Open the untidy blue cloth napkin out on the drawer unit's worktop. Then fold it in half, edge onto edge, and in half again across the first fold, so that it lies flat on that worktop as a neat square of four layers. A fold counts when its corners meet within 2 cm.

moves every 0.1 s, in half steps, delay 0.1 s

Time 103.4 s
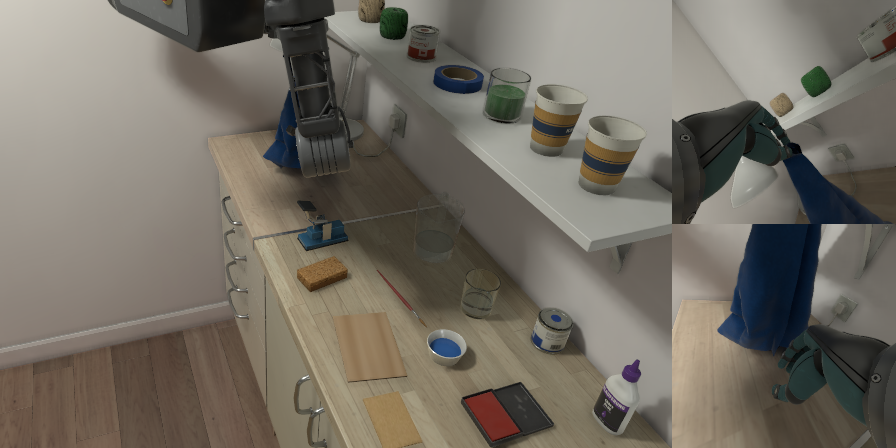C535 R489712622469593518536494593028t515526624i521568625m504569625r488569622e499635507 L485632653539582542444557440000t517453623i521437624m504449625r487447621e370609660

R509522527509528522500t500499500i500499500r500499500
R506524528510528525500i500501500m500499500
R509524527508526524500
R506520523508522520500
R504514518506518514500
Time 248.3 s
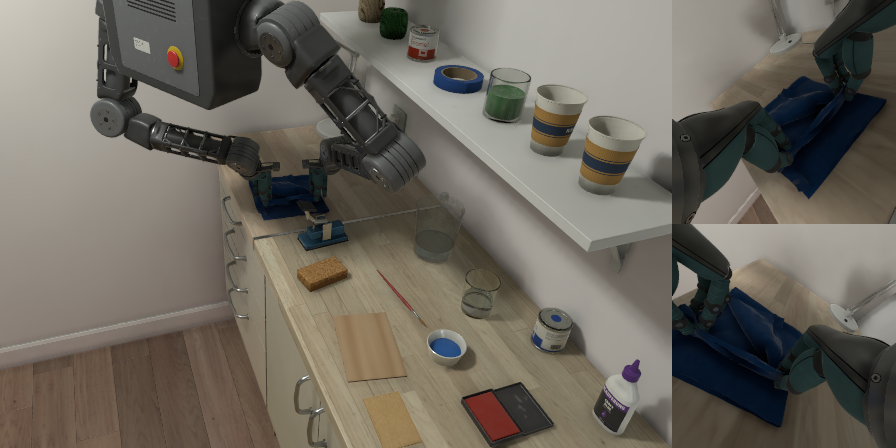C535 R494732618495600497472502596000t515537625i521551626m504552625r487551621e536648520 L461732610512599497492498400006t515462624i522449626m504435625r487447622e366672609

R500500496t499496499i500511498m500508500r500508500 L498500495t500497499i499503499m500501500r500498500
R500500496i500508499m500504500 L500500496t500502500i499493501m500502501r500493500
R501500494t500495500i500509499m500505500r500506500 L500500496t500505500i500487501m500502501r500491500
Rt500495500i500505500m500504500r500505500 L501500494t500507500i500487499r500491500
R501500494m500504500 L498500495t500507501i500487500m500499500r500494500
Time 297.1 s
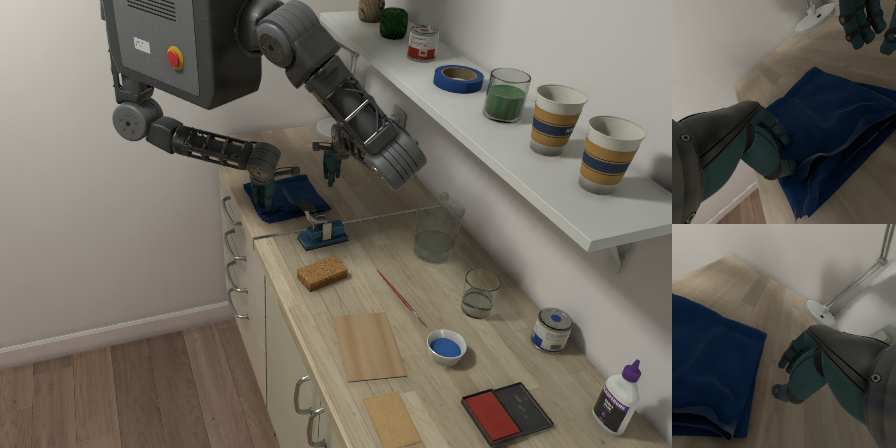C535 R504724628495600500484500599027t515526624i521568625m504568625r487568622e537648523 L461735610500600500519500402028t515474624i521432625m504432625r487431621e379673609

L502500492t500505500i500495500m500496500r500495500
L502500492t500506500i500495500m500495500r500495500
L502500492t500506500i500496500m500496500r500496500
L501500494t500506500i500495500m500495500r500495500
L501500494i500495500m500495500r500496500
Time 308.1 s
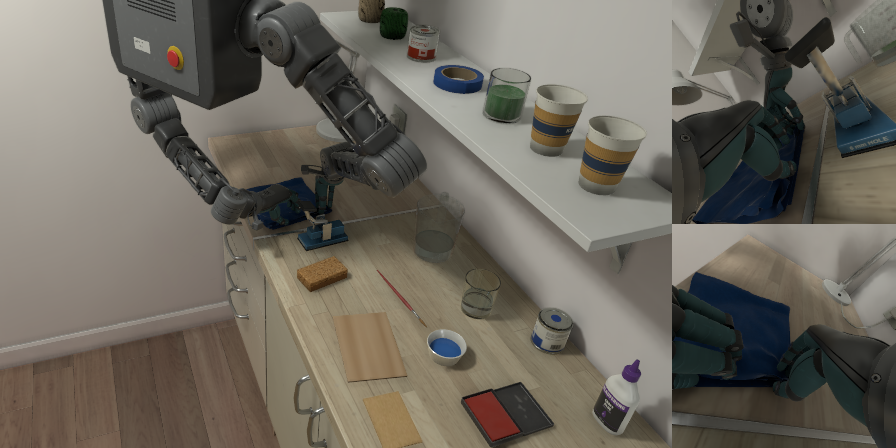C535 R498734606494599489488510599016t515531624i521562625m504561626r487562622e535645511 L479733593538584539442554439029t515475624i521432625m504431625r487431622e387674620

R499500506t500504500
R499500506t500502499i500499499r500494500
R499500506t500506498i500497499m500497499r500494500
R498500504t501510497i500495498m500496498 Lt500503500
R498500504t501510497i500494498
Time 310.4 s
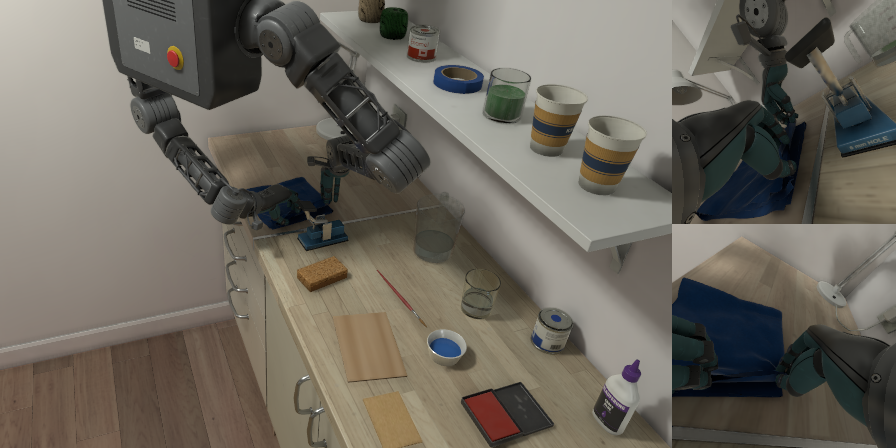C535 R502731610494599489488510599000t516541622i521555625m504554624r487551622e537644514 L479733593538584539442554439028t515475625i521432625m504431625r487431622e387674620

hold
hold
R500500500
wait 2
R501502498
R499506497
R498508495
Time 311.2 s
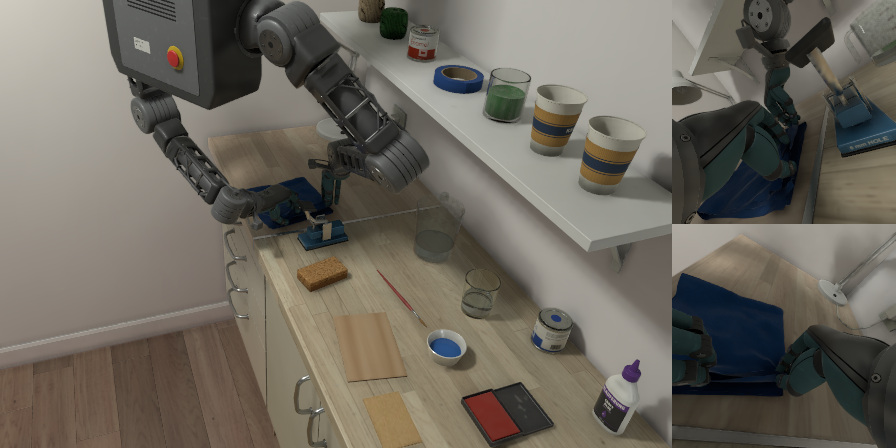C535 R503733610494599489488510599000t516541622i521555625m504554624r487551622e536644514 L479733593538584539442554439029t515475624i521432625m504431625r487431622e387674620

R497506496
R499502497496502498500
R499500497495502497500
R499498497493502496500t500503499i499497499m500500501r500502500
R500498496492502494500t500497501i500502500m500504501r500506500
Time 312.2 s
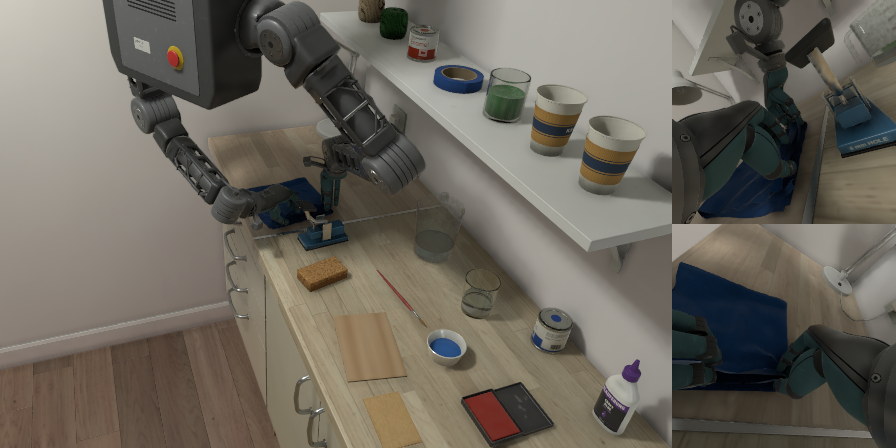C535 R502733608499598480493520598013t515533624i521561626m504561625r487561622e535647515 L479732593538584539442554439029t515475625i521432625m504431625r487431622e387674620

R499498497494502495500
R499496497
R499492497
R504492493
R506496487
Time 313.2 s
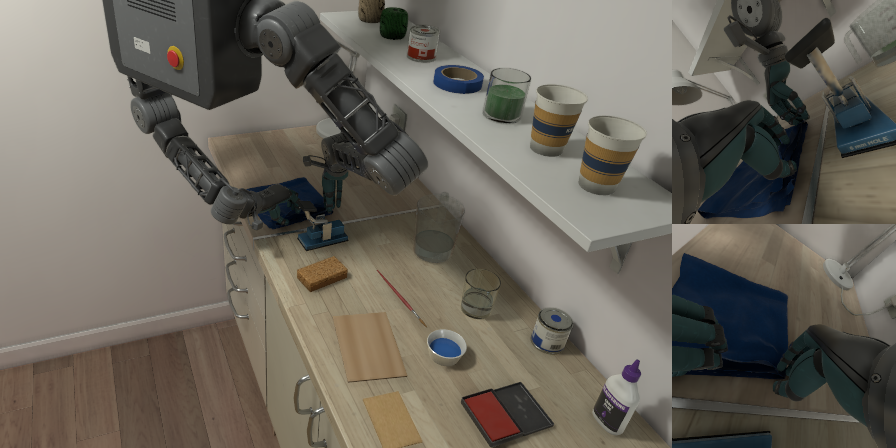C535 R504732604502597476495524597018t515531624i521563626m504564625r487564622e536645513 L479733593538584539442554439029t515475625i521432625m504431625r487431622e387674620

R500506496
R500498500
R499484502
R499472506
R498470513502500501500 Lt500502500
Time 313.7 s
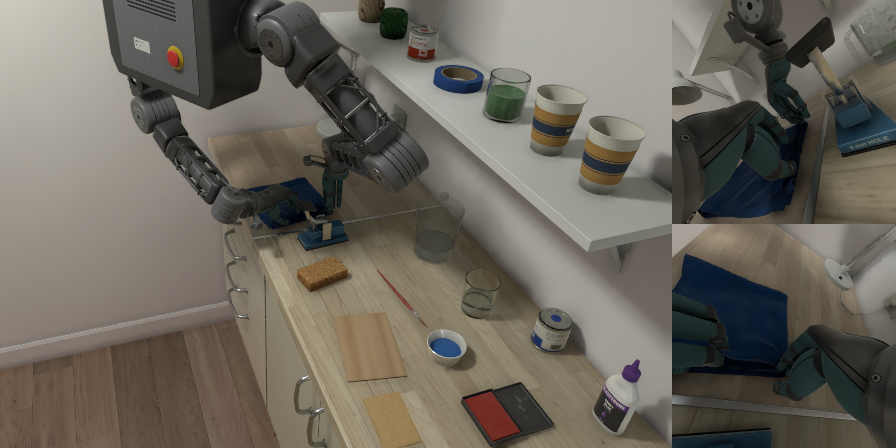C535 R504731603502597477495524597018t515531624i521563626m504564625r487564622e536644513 L479733593538584539442554439029t515475624i521432625m504431625r487431622e387674620

R496476525507498504500
R495484538512498504500
R494490544514498503500
R493492546514498503500
R493492546513498504500 Lt500502501
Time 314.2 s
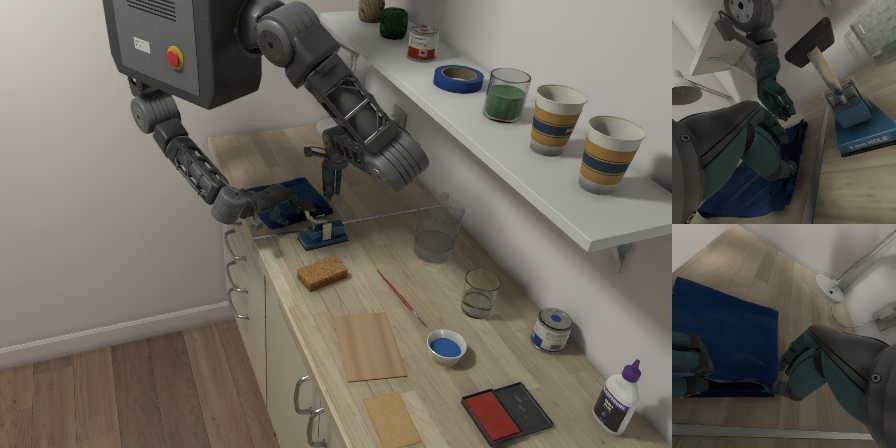C535 R503726612500599485493515599018t515531624i521563626m504564625r487564622e536645515 L479733593538584539442554439029t515475624i521432625m504431625r487431622e387674620

R495492546513498504500
R495492540512498504500
R496494530508498502500
hold
R498500504503500499500
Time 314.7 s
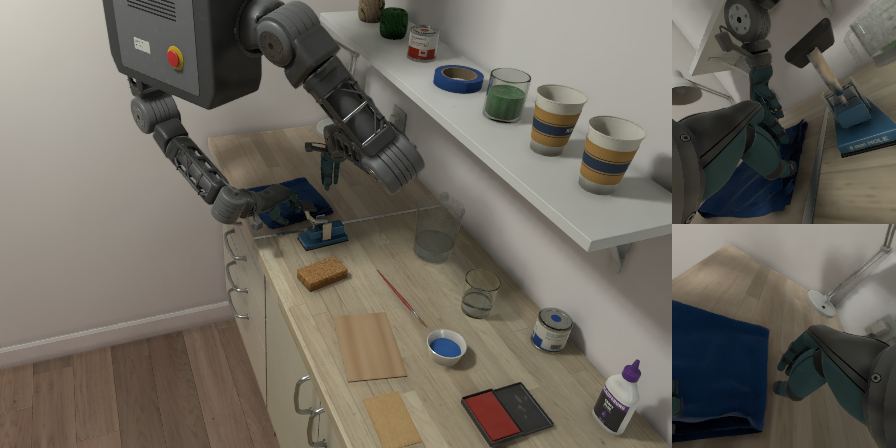C535 R502724622497600494491506599018t515531624i521563626m504564625r487564622e535648519 L479733593538584539442554439028t515475625i521432625m504431625r487431622e387674620

Lt499502500
hold
L500500500
L501494498
R500500500 L501486498
L497478496
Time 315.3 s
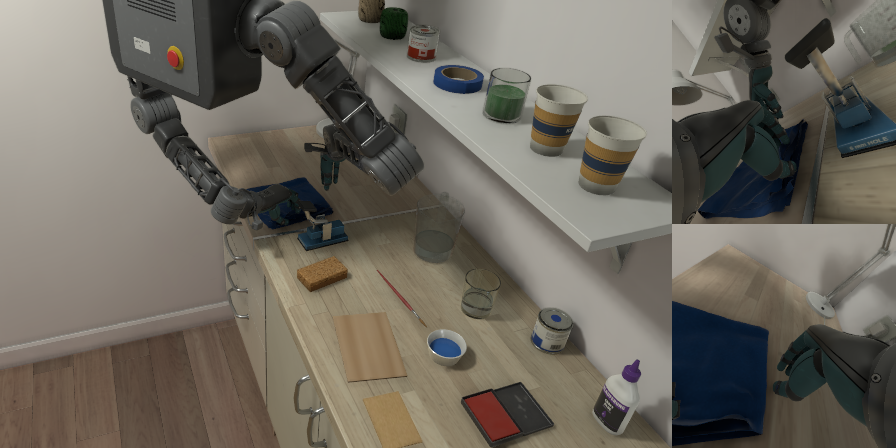C535 R502724622498600495491505599018t515531624i521563626m504564625r487564622e535648519 L479732593537584539442554439029t515476624i521432625m504431625r487431622e387674620

L491474496t500499500
L483474494
L479476494
L480478495
L484482496
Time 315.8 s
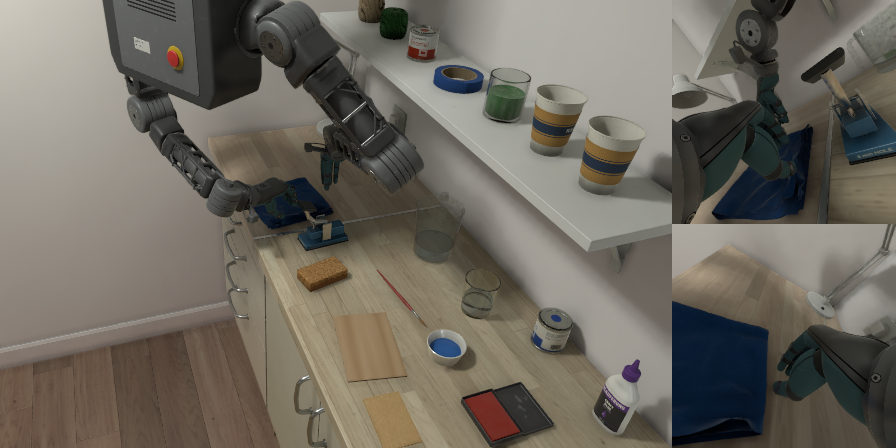C535 R502724622497600495491505599018t515531624i521563626m504564625r487564622e535648519 L476726592537584539442554439029t515476625i521432625m504431625r487431622e384674622

L490490497
hold
hold
hold
L497500505496494503500t500498500
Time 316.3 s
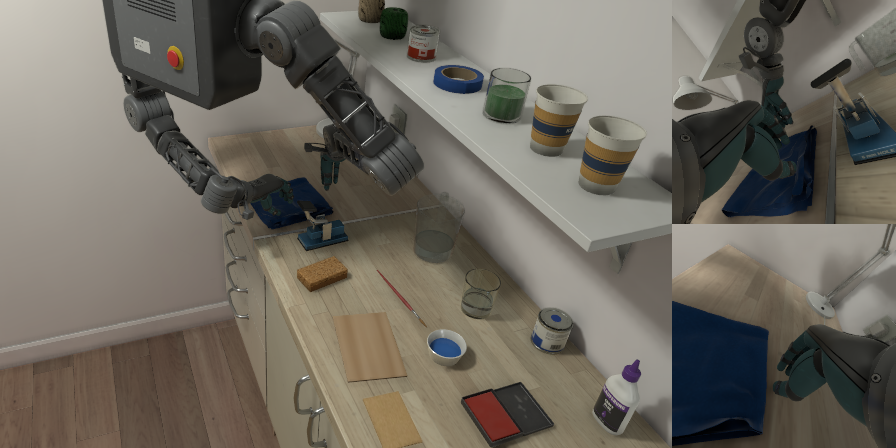C535 R502724622498600495491505599018t515531624i521563626m504564625r487564622e535648519 L474724591538584539442554439029t515476625i521432625m504431625r487431622e382674622

L494498513490486506500r500502500
L489494517484480510500t501494499i500503500m500502500e496502496
L487492521480476512500t500498500m500503500r500503500
L487494525479472514500t500496499m500501499
L486496524479472514500t500499500i500502500m500503500r500502500
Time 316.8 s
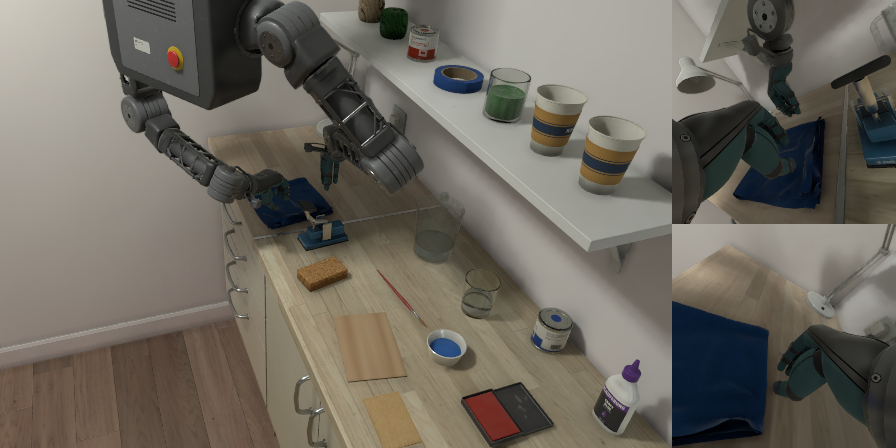C535 R502724622497600495491505599018t515531624i521563626m504564625r487564622e535648519 L471723595525591534449542425023t515472624i521434625m504433625r487433622e381674621

L487498522479472514500t500497500i500502500m500501500
L487500525479472514500t500499500m500503500r500502500
L489502521479472510500t500498500i500502500m500500499
L489504521479470507500i500502500m500503500r500503500
L488506519478470504500t500498499m500501500r500502500
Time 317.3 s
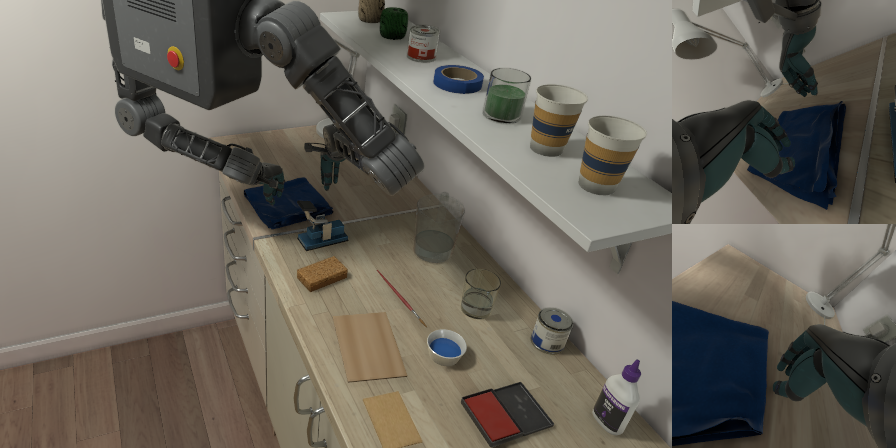C535 R502724622498600495491505599018t515531624i521563626m504564625r487564622e535648519 L468723600508598520467521408018t515469624i521437625m504436625r487436622e379674617

L488508519478470504500t500498501i500502500m500503501r500502500e496498489
L488510519478470504500t500498500m500499500
L489510521479470505500t500494499i500504499m500501500r500502500
L491508518482476504500t500499500i500501500m500501500
L494506513487482503500t500496499i500503499m500503500
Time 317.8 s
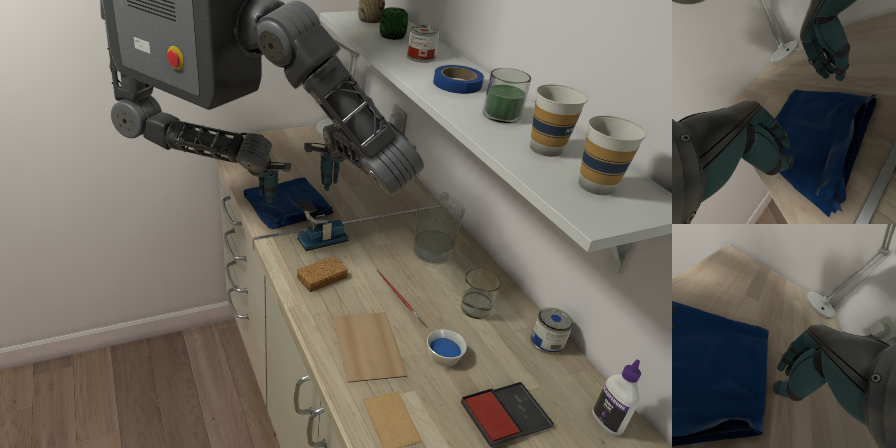C535 R502724622498600495491505599018t515531624i521563626m504564625r487564622e535648519 L464725605501600501493501400011t515464624i521441625m504437625r487439622e377674613

L496504507493490501500t500501500i500499500m499500500
L499502502497496501500t500496499i500503499m500501499
Lt500503501i500499501m500501500
hold
Rt500499500i500501500 L500500500502502501500t500504501i500497501m500500501r500499500
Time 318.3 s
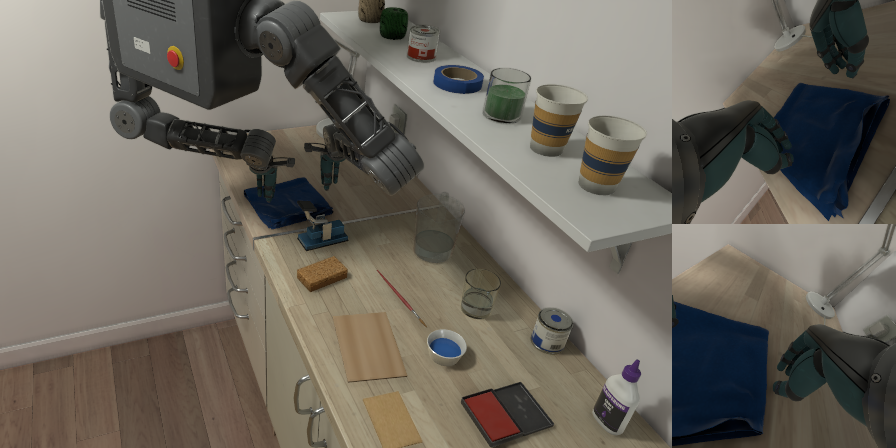C535 R502724622498600495491505599018t515531624i521563626m504564625r487564622e535648519 L464726606500600496499496400008t515464624i521441625m504439625r487440622e377674612

R498502499500498500500 L495498502506506501500
R495502497500496500500t500496500i500504500m500503500r500503500 L489496504512512499500t500502500i500498500m500498500r500498500
R490504497503494499500t500497500 L482494504517520497500t500502500
R486506497504490500500t500495500i500505500m500506500r500506500 L479494507521526497500t500503500i500498500m500498500r500497500
R481508493503488499500t500496500i500504500 L476492508523530498500r500498500
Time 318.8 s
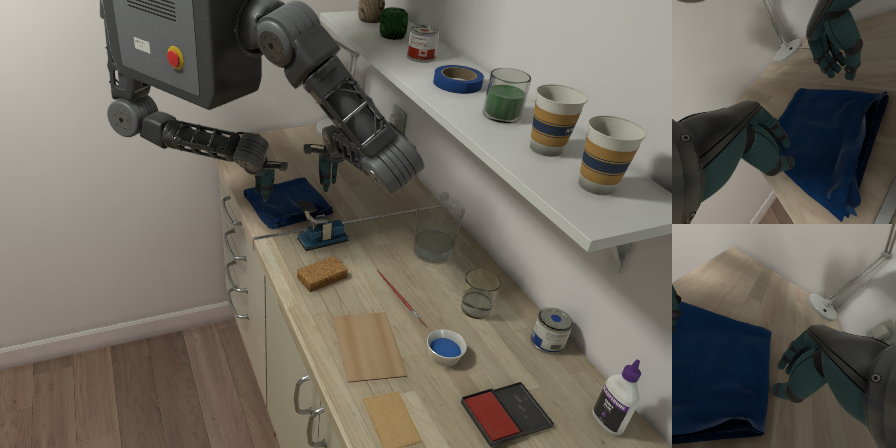C535 R500725622498600496488504599024t515527624i521566626m504566625r487567622e535648519 L461725607501600505488506401015t515468624i521439626m504438625r487438622e375674614

R481508493504486497500t500495500i500505500m500505500r500505500 L476492508523530498500t500503500i500497500m500498500r500498500
R479510494505484498500t500495500i500505500m500505500r500505500 L477494506523530498500m500498500e477496542
R481510493505486498500t500495500i500505500m500505500r500505500 L479496507523528498500t500502500i500497500m500497500r500498500e480494544
R487510496503488499500t500495500i500504500m500504500r500504500 L479496510523528498500
R488510496503490499500t500497500 L477498511523528498500t500503500i500498500m500497500r500497500
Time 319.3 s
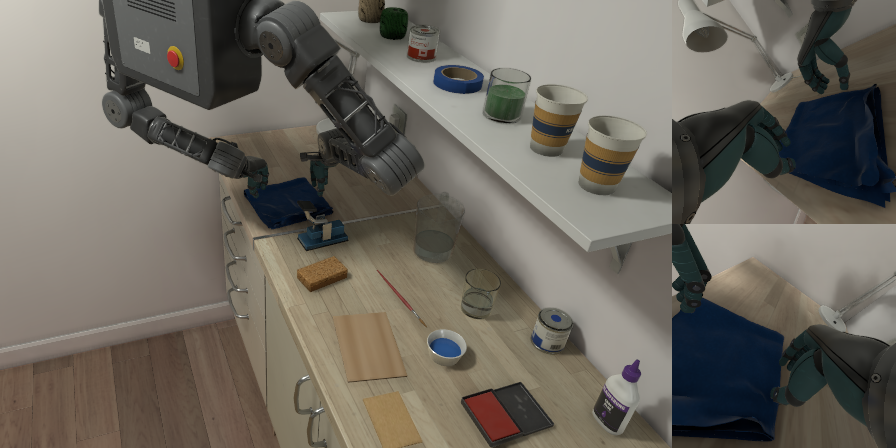C535 R495727620500600500475500597039t515520624i521574626m504574625r487575622e535648518 L456723610507596526463526411021t515471624i521435626m504435625r487435622e368673624

R492510498 L477502511521530497500t500502500
R493512496 L480502512521530495500t500503500i500497500m500497500r500497500
R496512498 L480504512520528492500
R498512499 L479506514521528488500t500503500i500497500m500498500r500497500
R500512500 L481510515520530488500
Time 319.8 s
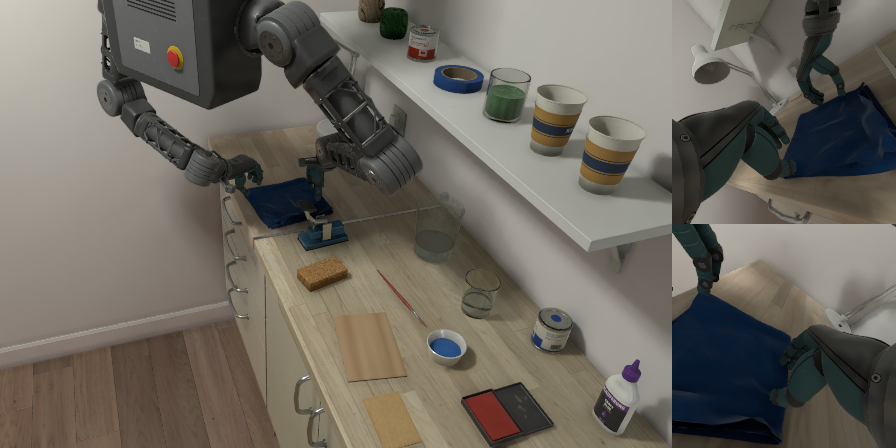C535 R494730620500600501472499596042t515518624i521576626m504576625r487576622e534649519 L451723614520589540444544430028t515474624i521431626m504431625r487431622e362669635

R498512499 L483512516520530488500t500503500i500498500m500498500r500497500
R497512501 L484512519518528487500i500498500m500498500
R500512500 L484514519518528487500t500503500i500497500m500497500r500498500e489482544
R500512500 L484514519519530489500
R500512500 L484512519519530489500t500503500i500498500m500498500r500498500
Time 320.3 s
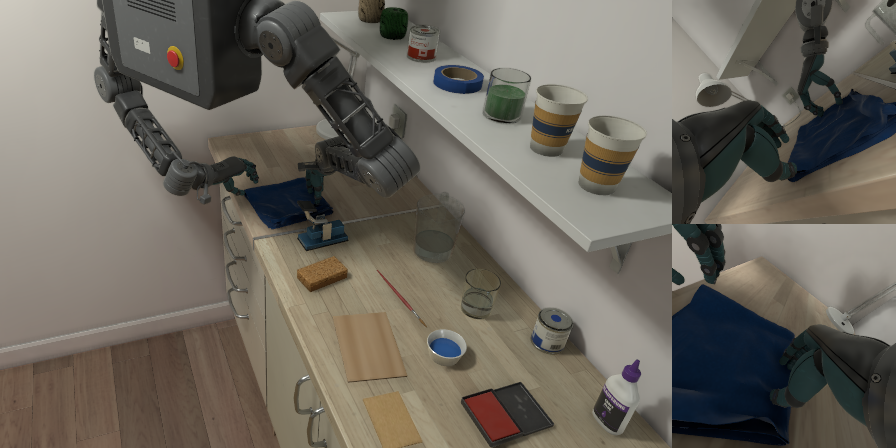C535 R493733619500600500472500596042t515518624i521576626m504576625r487576622e533650519 L447726618541578547435561455035t515478624i521428626m504428625r487427622e357665645

R498510499 L486510515516524490500
L489510513511518492500m500499500
R502504501 L497506505506510496500
R502502501 L499502502
hold
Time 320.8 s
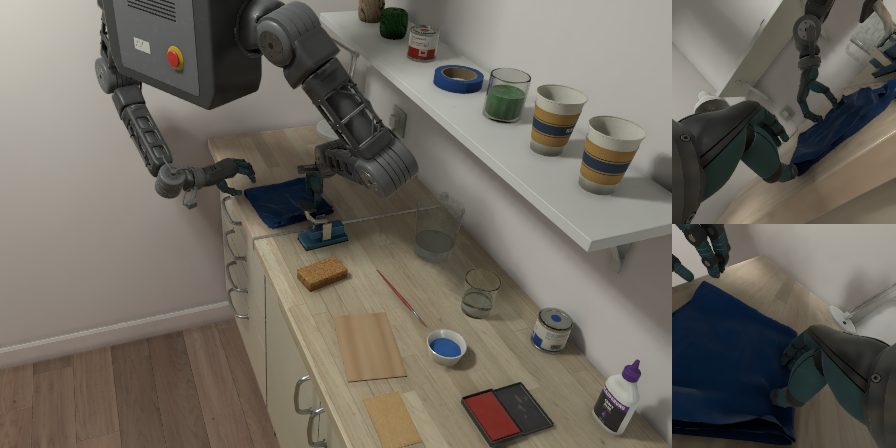C535 R493735620500600501472499596042t515518624i521576626m504575625r487576622e532651519 L445728621554570547433569474039t515480624i521427626m504426626r487426622e355661652

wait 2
L506494492498498499500
L516488481496498500500
L529480465491496500500
L536476455488494501500
L542478447491496500500e530522471
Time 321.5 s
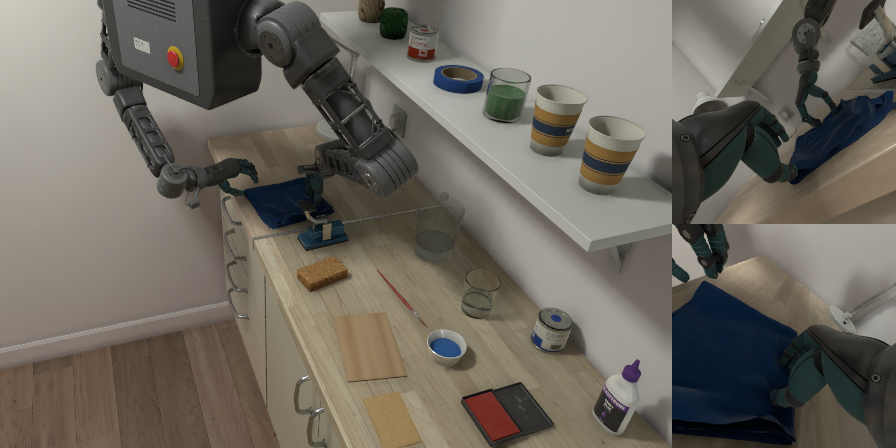C535 R493735620500600501472499596042t515518624i521576626m504576625r487576622e532651519 L448726618553571546433568470039t515480624i521427626m504426626r487426622e357663650

L547484447493496501500e537524467
L552492446e543526459
L555500445
L556504446
L557504448
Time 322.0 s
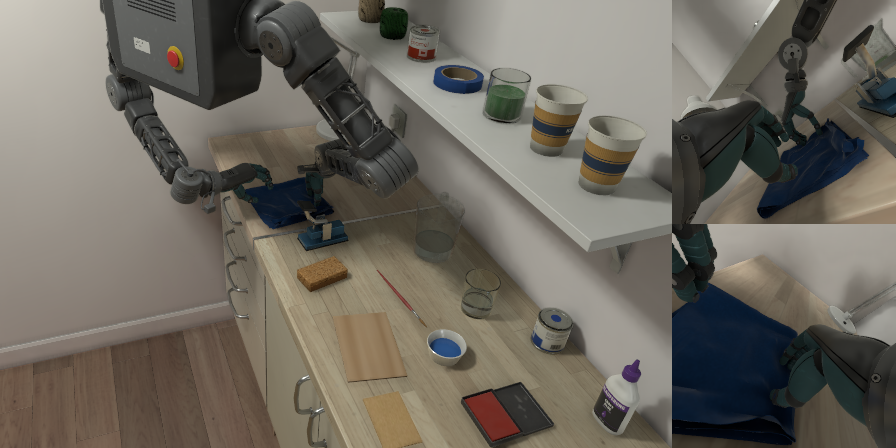C535 R493735619500600501472499596042t515518624i521576626m504576625r487576622e532651520 L460723604551574543434566465039t515480624i521427626m504426626r487426622e366669640

L556502446
L556502447
L547506456e547510461
L535510466
L521514481
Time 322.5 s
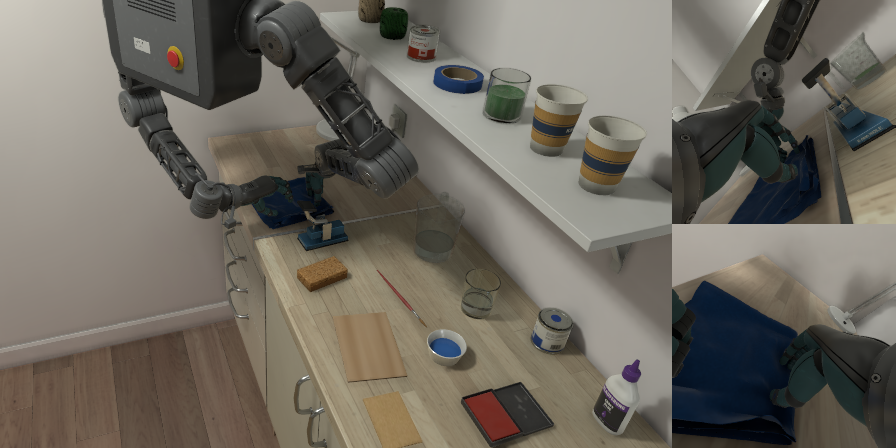C535 R493735619500600501472499596042t515518624i521576626m504576625r487576622e532651520 L474724590551574544434566465039t515480624i521427626m504426626r487426622e378673627

L509518491
L502522496
L501524498
L501522498
L501518498
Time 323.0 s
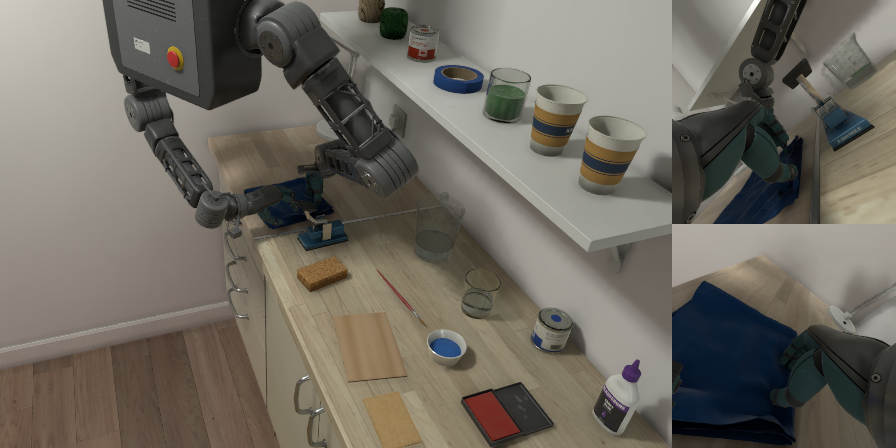C535 R493735619500600501472499596042t515518624i521576626m504576625r487576622e532651520 L477729587551574544434566465039t515480624i521427626m504426626r487426622e382674622

L496510498
L492504498
L487500498
L487500500
L489500499
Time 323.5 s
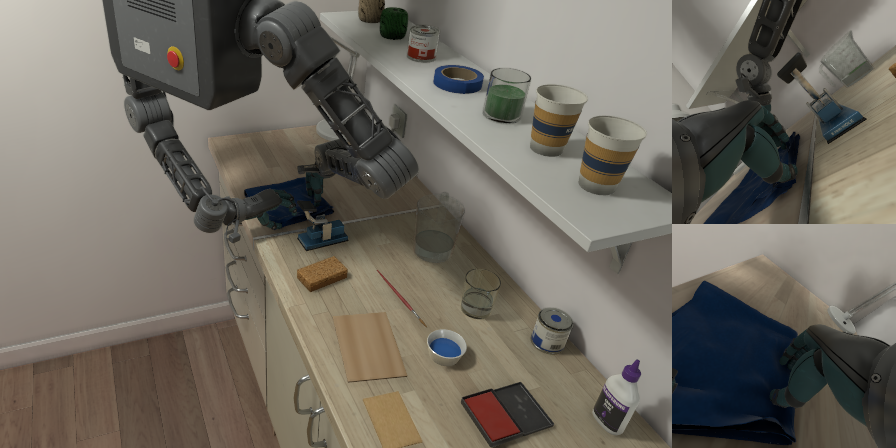C535 R493735619500600501472499596042t515518624i521576626m504576625r487576622e532651519 L476731587551574543434566465039t515480624i521427626m504426626r487426622e382674622

L491498500
L494490499
L494482499
L493476501
L489472504
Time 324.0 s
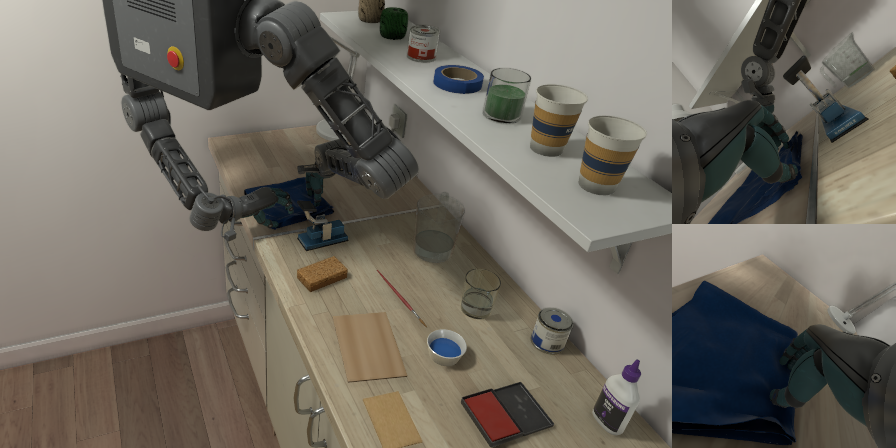C535 R493735619500600501472499596042t515518624i521576626m504576625r487576622e532651519 L473729587551574543434566465039t515480624i521427626m504426626r487426622e380674623

L481474506
L476478508
L474482507
L479486505
L487492503
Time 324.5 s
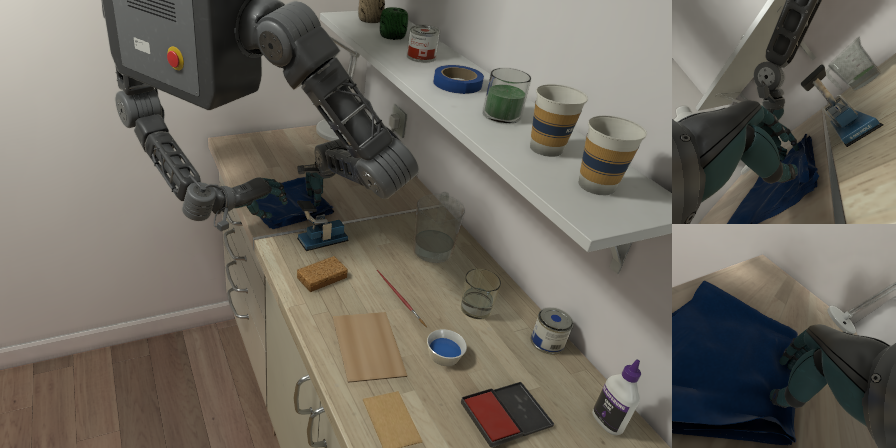C535 R493735619500600501472499596042t515518624i521576626m504576625r487576622e532651519 L469723588551574543434566465039t515480624i521427626m504426626r487426622e375673627

hold
hold
hold
R500496500 L501498503495494502500
R500494500 L499496506491488504500e502500492
R500490500 L499496511487480509500
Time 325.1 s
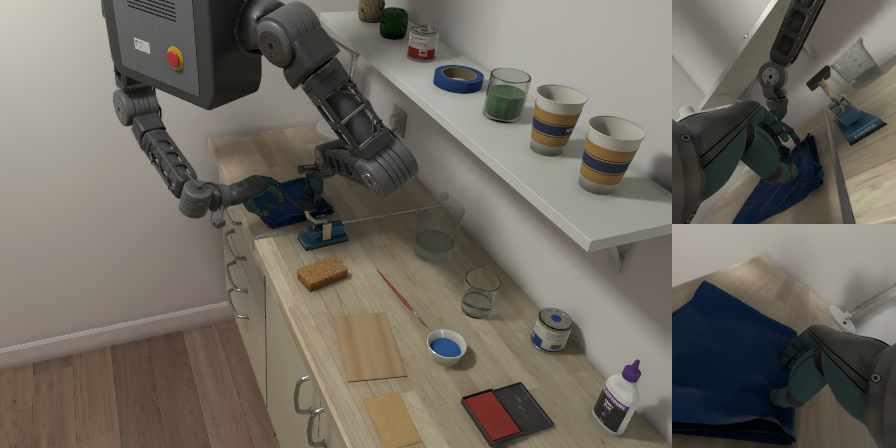C535 R493735619500600501472499596042t515518624i521576626m504576625r487576622e533651519 L467722589550575543434565463039t515480624i521427626m504426626r487426622e373673627

R500486500 L498496517483474512500
R500484500 L497496519479472514500
R500486500 L496496516479472514500
R502486501 L498496517480470512500
R504486502 L498496517480470512500
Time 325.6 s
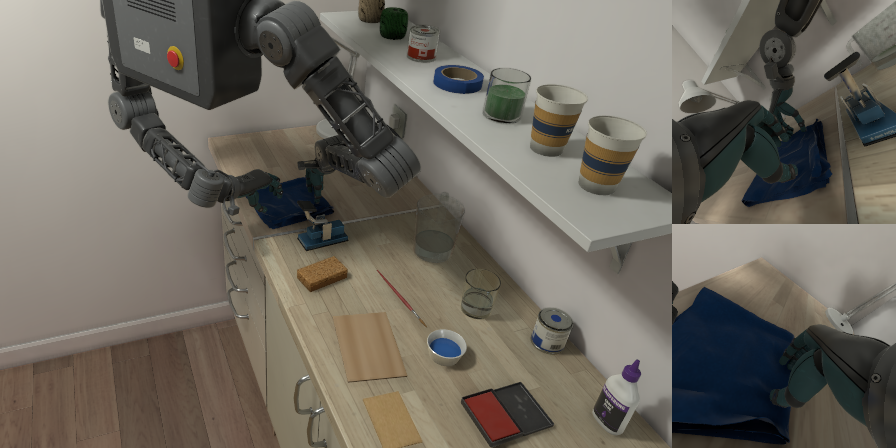C535 R493732619500600501472499596042t515518624i521576626m504576625r487576622e533650519 L466721593533586540439551440039t515480624i521427626m504426626r487426622e372673622

R506486505497504501500 L496498516482472513500
R512486508497506501500 L495500518482472513500e507502481
R513488509497508501500e508494506 L495500520479472510500
R518488509497508501500 L495500522477472506500
R514488512499508502500 L493504523477472506500
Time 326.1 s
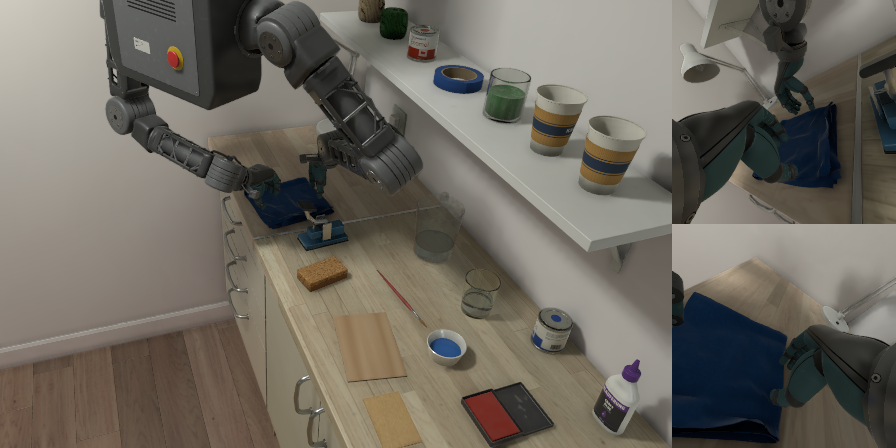C535 R495728621500600499476501597042t515518624i521576626m504576625r487576622e535648519 L464721597514595530453533418039t515480624i521427626m504426626r487426622e373674616

R515490510499508502500 L492506521477472506500
R515490510497508501500 L492506521478472504500
R517488511497508501500 L492506521478472504500
R514488512499508502500 L491506522477472506500
R515490510499508502500 L492508521477474506500
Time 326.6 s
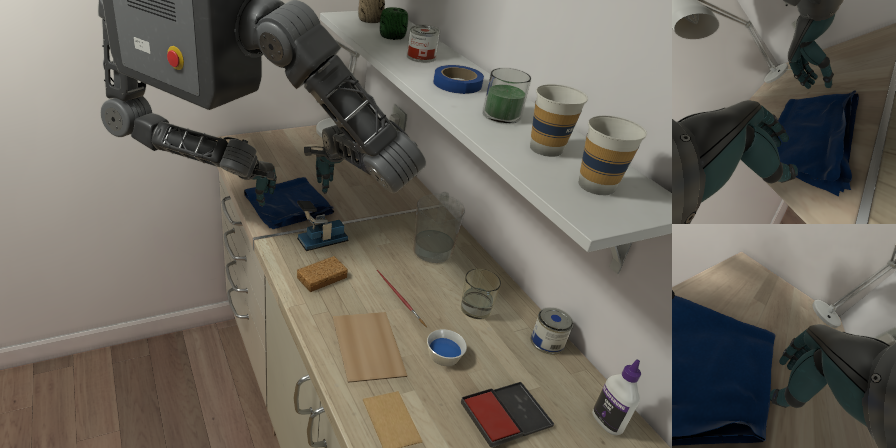C535 R500725623498600497483502598042t515518624i521576626m504576625r487576622e536648521 L462723602504599511474512404039t515480624i521427626m504426626r487426622e371673612

R513492506499506502500 L494506517482478504500
R508496506 L495504515487482503500
R504498502498502499500 L496502507492490503500
hold
R500500500500500500500 L500500500500500500500
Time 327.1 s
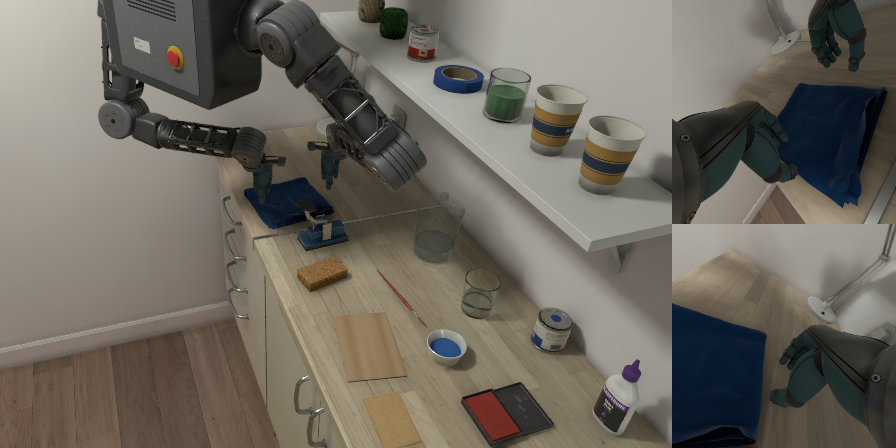C535 R502724625497600496487503599042t515518624i521576626m504576625r487576622e536648521 L460724605500600496492496400039t515480624i521427626m504426626r487426622e371673609

hold
hold
R496502498 L504500493508504497500t500499500
R494502495500496500500 L509498487516510495500i500501500m500501500r500501500
R487506489502494501500 L513498478524514492500e512504508
